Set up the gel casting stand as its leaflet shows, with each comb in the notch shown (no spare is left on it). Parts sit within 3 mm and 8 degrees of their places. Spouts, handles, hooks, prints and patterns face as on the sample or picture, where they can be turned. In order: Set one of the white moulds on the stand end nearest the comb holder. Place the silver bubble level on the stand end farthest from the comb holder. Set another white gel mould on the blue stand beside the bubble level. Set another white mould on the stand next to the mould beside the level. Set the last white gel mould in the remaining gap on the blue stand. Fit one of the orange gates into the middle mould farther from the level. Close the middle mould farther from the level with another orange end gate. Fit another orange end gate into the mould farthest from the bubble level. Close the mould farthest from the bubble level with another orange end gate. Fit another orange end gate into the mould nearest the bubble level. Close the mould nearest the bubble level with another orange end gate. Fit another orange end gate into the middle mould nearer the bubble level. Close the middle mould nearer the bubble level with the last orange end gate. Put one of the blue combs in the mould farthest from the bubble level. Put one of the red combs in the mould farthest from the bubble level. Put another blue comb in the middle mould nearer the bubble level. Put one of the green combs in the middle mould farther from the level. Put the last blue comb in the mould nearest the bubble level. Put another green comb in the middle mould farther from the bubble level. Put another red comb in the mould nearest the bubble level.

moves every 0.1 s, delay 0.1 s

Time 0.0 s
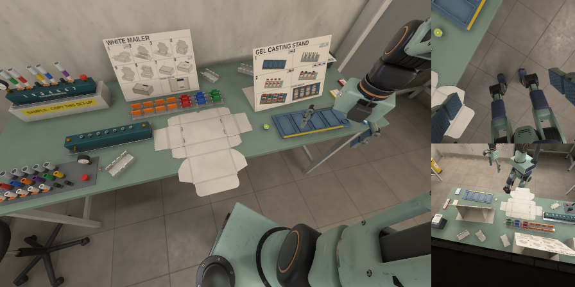C559 R589611325500600501588500452138e552499257

hold
B501500503
B503500512
B507500524
B510500535
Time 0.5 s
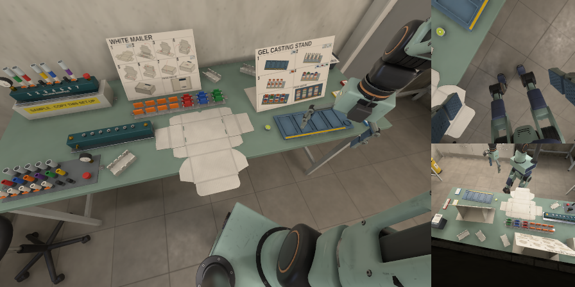C559 R589611325500600501588500452138e552499257

B513500546
B516500555
B518500564
B520501570
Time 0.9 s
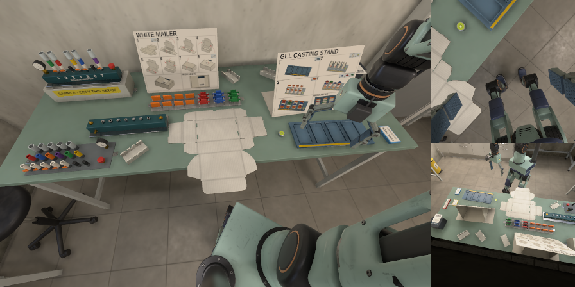C559 R589611325500600501588500452138e552499256

B521501575
B522501576
B522501576
B522501576
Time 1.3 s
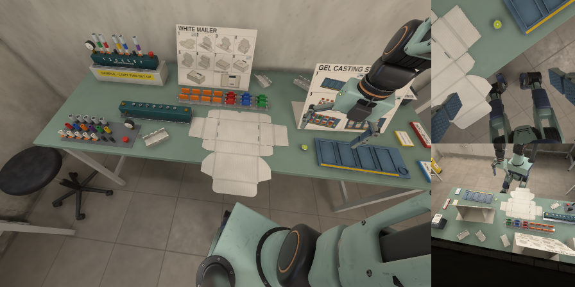C559 R588611325500600501588500452138e552499256

B521501574
B519500569
B517500561
B514500552
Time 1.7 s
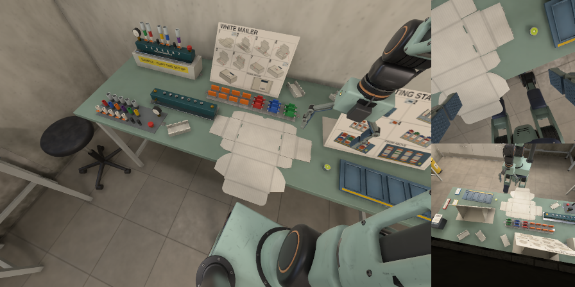C559 R588611325501600500588500452138e552499256

B512501543
B510500533
B506500521
B502500510
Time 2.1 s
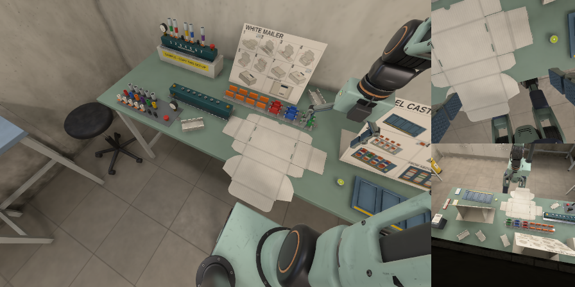C559 R589611325501600500588500452138e552499256

hold
hold
hold
hold
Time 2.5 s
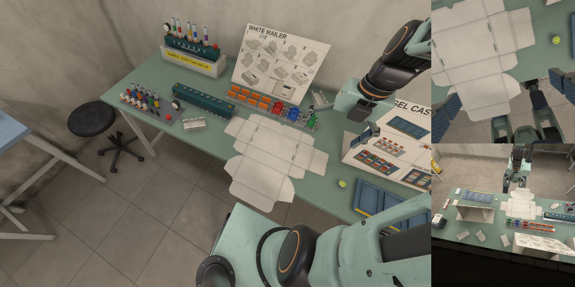C559 R589611325500600501588500452138e552499257

hold
R486505507500502500460
R470510515500505500460
R460514521500508500460
R455515523500509500460
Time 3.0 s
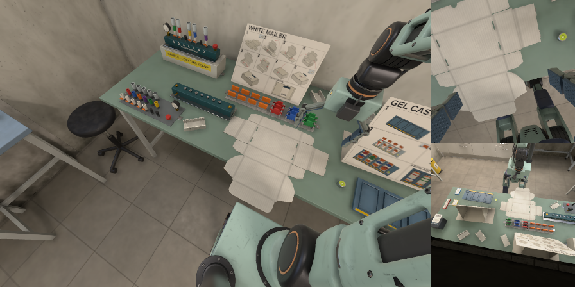C559 R580614329500600501585500447128e552499260

R453516524500510500460
R452516524500511500462
R452516524500511500500
R453516523500511500500
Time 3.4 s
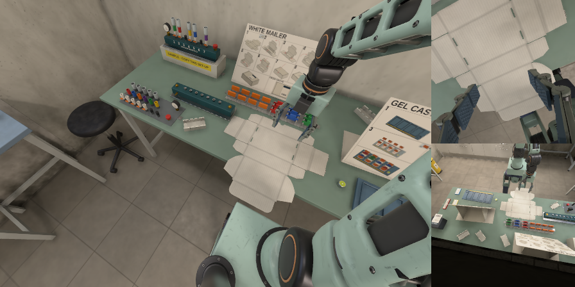C559 R562620339501600500577499436079e551501267

R452516525501511500500
R453516525501511501500
R452516524501511501500
R453516524501511500500
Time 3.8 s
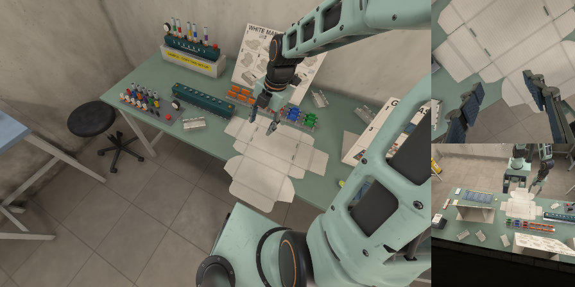C559 R541627350501600500565499424070e547505280

R453516524501511500500
R452517525501511500500
R452517525501511501500
R454516524501511501500
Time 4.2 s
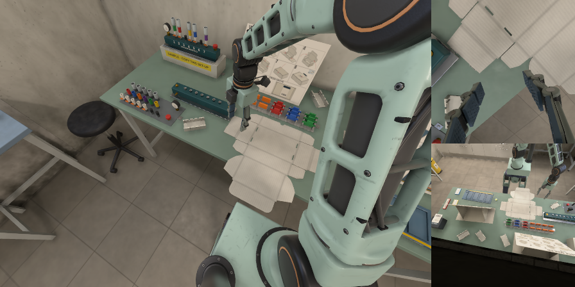C559 R520635360501600500551499414070e538513292

R453516524501511500500
R452516524501511500500
R453516524501511500500
R454517524501510501500
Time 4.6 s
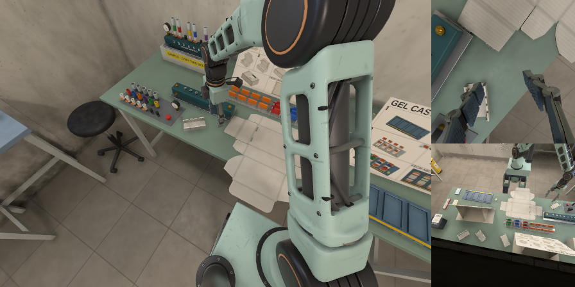C559 R499642371501600499536499407070e526524303

R455521523501510501500
R459525521501510500500
R471526515501507500500
R484524509501504501500
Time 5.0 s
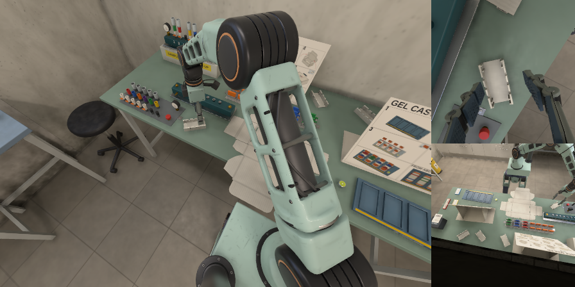C559 R479651381501600499521499402070e514539312

R495514504
hold
hold
hold
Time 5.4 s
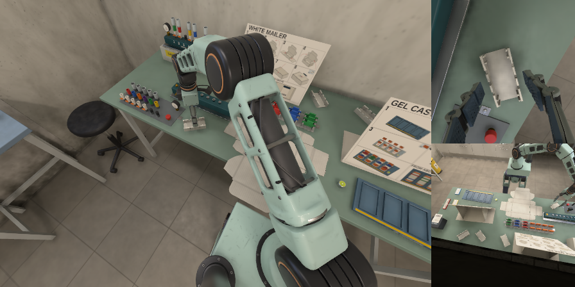C559 R475657383500600500517499401070e510546315

hold
hold
R498507501
R495516501
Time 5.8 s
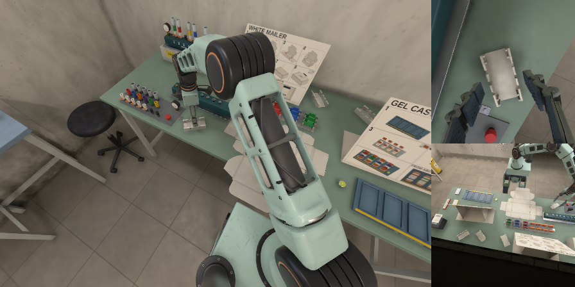C559 R475658383500600500517500402070e510546315

R496522501
R499522500
R500514500
R500506500
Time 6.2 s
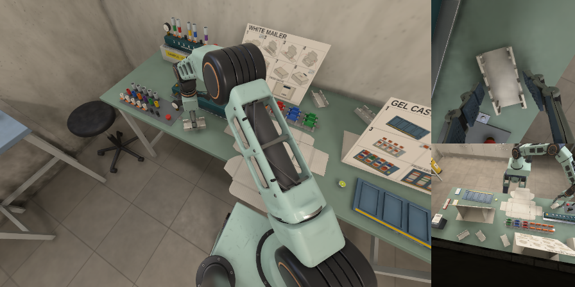C559 R474666383500600500517500401070e509551317

R500502500
hold
hold
R500499500500500500478
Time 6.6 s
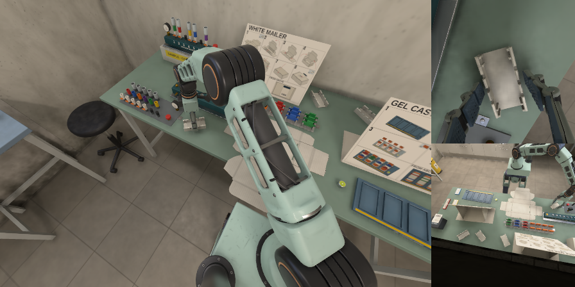C559 R474667383500600500517500402070e509552317

hold
R499500500
hold
hold
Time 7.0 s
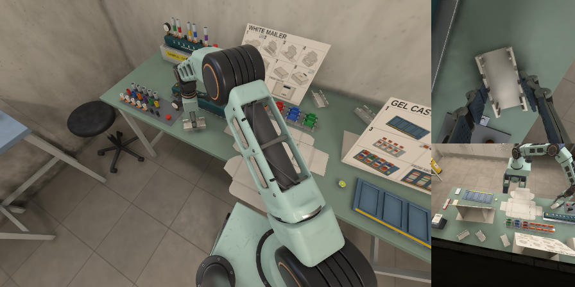C559 R474667383500600500517500402055e509552317

hold
R500500500500500500492
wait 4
R503484499500499500500
R509469496500497500500
R524468487500496500500
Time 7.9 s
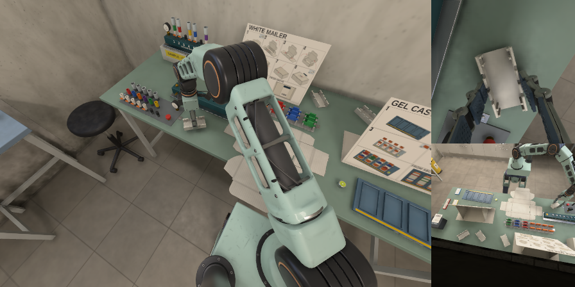C559 R475660383500600500519500402055e510547315

R539477480499494500500e528461487
R547488476499494500500e531466488
R549496475499494500500e529471488
R549500473499493500500e528475488
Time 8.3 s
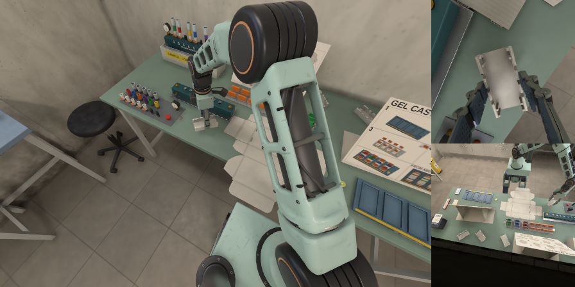C559 R494654373499600501528501404055e522531309

R550499473499493499500e528477487
R550499473499493499500e527480487
R550500474499494500500
R550500475499494500500
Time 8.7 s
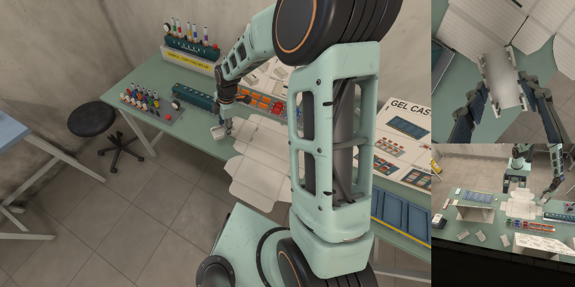C559 R513654363500600500537501407055e532524305

R550499474499493500500
R549499473499493500500
R548500474500494499500
R549500475500494499500
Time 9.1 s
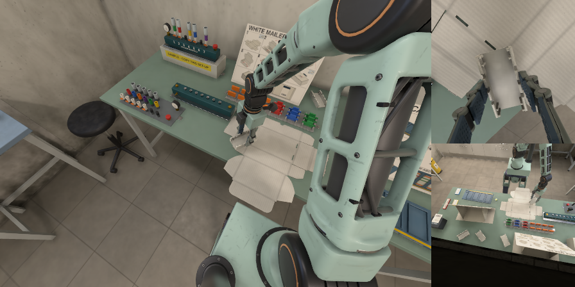C559 R537654350500600501547501412055e546515296

R550499474499493500500
R549499474499494500500
R549500474499494500500
R549500474500493500500
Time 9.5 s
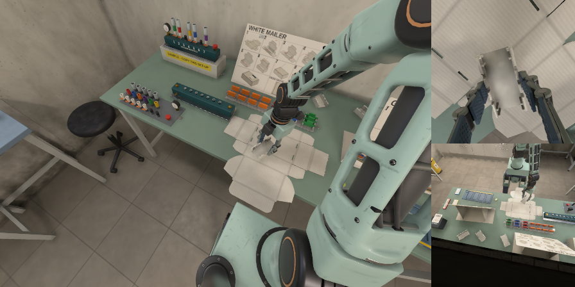C559 R557654340500600500555500416055e555513291

R550500474500493500500
R550500474500493499500
R550499474499494499500
R549499474499494499500
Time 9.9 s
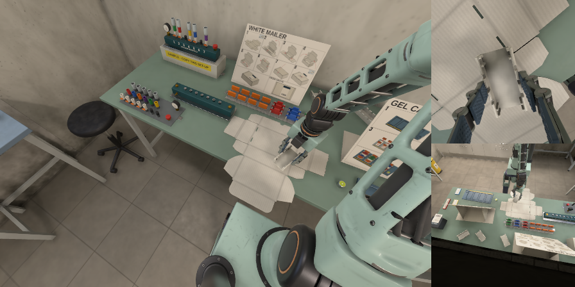C559 R578654329500600501563501422055e566511284

R549500474500493500500
R549500474500493500500
R549500475499494500500
R550500474499493499500e525505481
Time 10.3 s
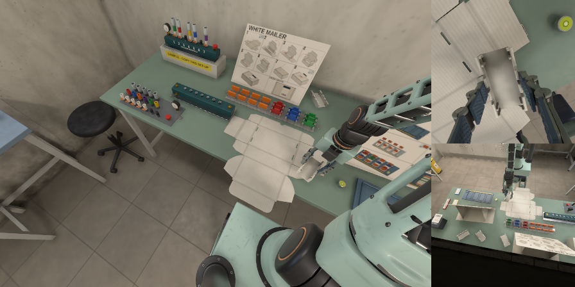C559 R600654317499600500571501429055e577511276

R549500475500493499500e524505480
R548500474500494500500
R549500475500494500500
R550500475500493499500
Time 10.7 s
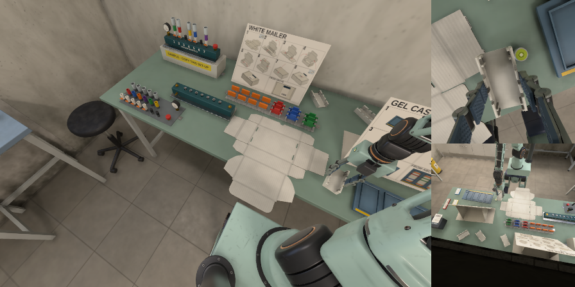C559 R622654305499600500577501436055e588513267

R550500475500493499500
R549500475500493499500
R547502476500494499500
R537506481500496499500
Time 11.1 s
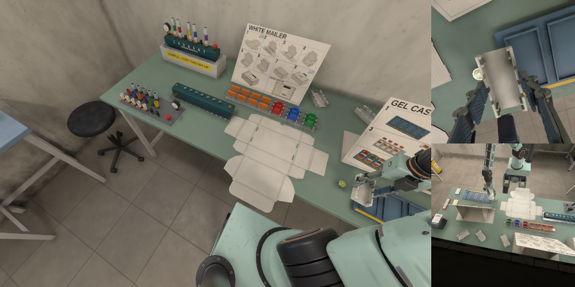C559 R644654294500600500583500445055e598517260

R525509487500498500500
R513506494500499499500
hold
hold
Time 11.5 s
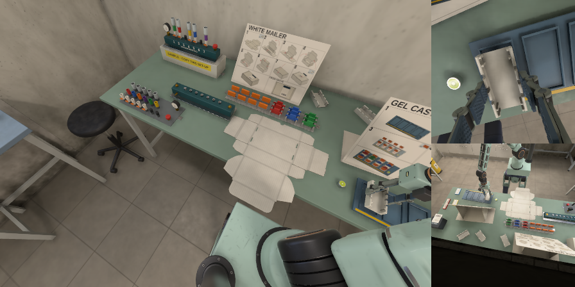C559 R653657289500600500585500448055e604522256

hold
R501508502
R502516503
R502515502
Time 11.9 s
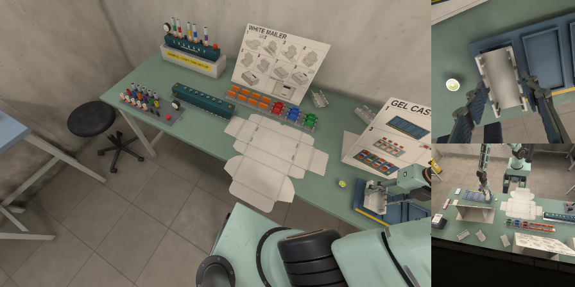C559 R654660290500600500585500447055e606524258

R501509501
R500506500500500500500
R499506500
R499504500
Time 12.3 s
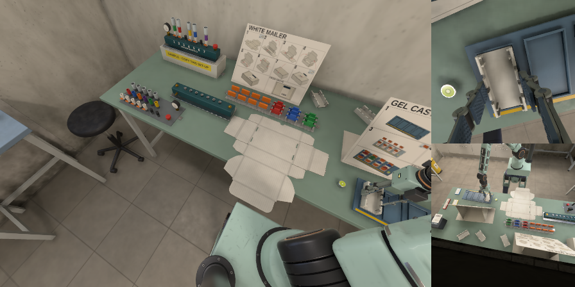C559 R654664290500600500585500448055e608526259

hold
hold
R499501500500500501510
R499501500500500501509
hold
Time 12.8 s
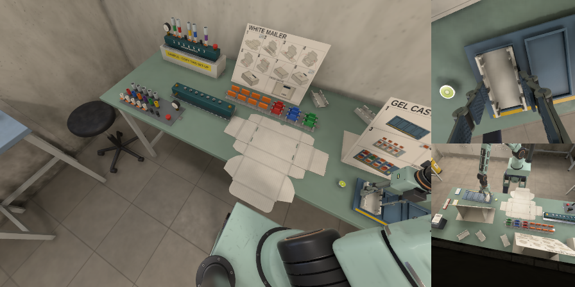C559 R654664290500600500585500448056e608526259

hold
R501494500
R501485500
R496476503
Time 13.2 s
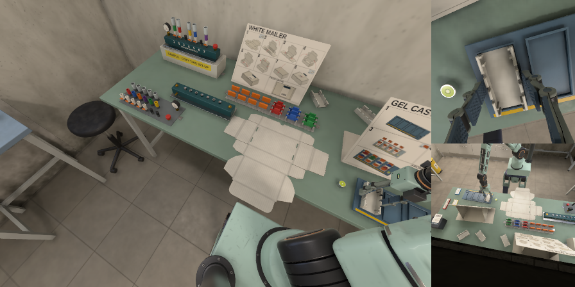C559 R654663290500600500585500448064e608526258

R488470508
R477475516500502500482
R466487523499503500500
R462502526499503500500
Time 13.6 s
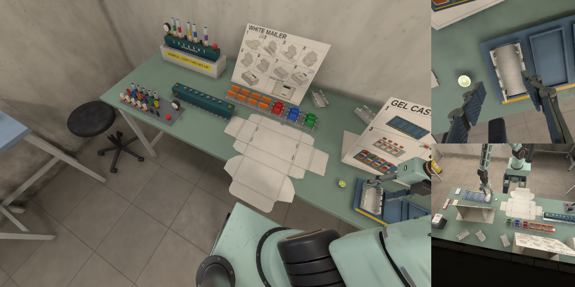C559 R649652294500600500585500447064e600519258

R464515525500503500500
R473523518500503500500
R486524509
R495519503
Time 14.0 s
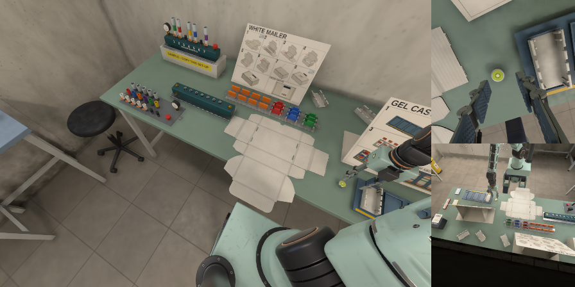C559 R634657304501600499582499443046e596518267

R500509500
hold
hold
hold
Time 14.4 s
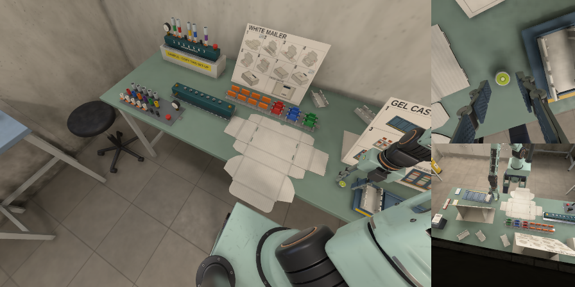C559 R633662305500600500582500443046e598520269

R500504500
R499508500
R500511500
R500511500
R500508500
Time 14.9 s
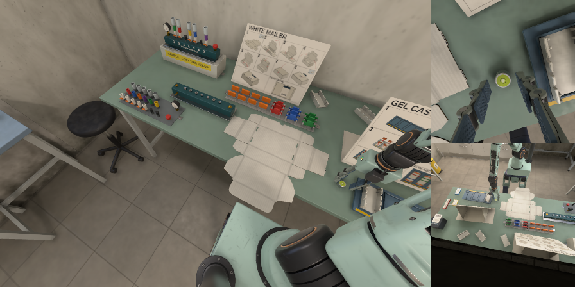C559 R633666305500600500582500443046e600523271

hold
hold
R500500500500500500474
hold
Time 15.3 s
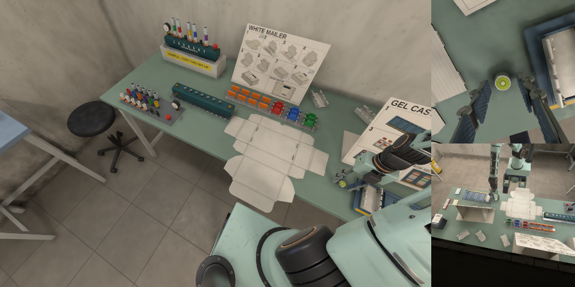C559 R632667305500600500582500443046e600523271

hold
hold
hold
hold
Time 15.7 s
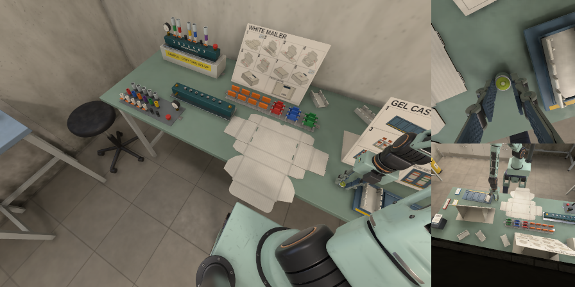C559 R632667305500600500582500443027e600523271

R500500500500500500492
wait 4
R501485499500501500500e496492489
R505471496e491484481
R517467487501501500500e492485477
R528473479501502501500
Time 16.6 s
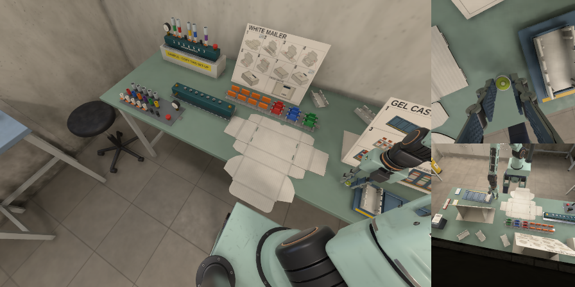C559 R634659304501600500581499442027e598520267

R536485472500502501500
R540494469500502500500
R541500469500502500500
R542501468500503500500
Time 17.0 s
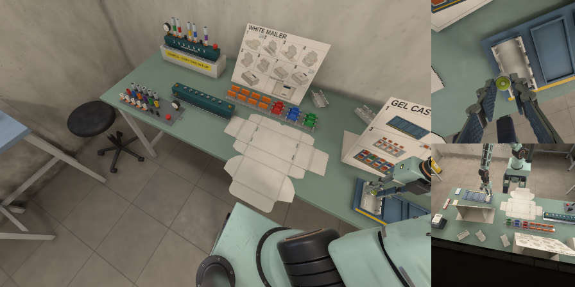C559 R650653291500600500579501439027e600519258

R542501468
R541500468499502499500
R541500468499502499500
R542500468500502499500
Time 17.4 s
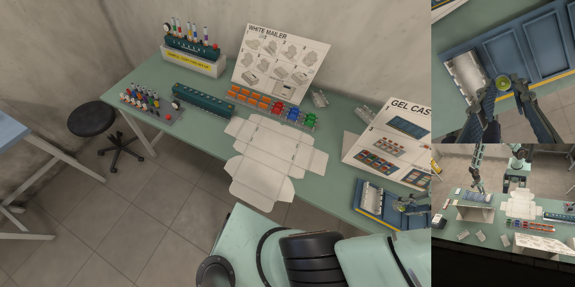C559 R668653277499600500577500437027e608525251

R541501468500502499500
R541501468500502499500
R541500469500502499500
R541500469500503499500
